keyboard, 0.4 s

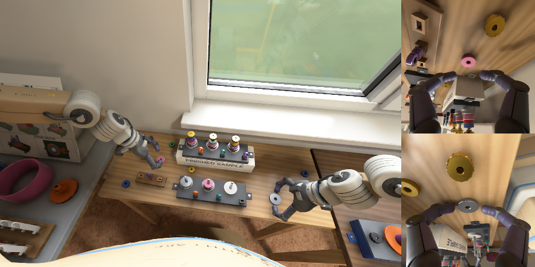R 254 582 161, -37 91 16, -39 0 -92, 46, tips 0 -32 130, 0 31 130. L -157 548 310, 39 91 12, -30 0 96, 40, tips 0 29 130, 0 -28 131. Base. Camera 584, 0 79 61, 100 0 0

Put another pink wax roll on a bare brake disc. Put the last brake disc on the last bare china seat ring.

L> f3
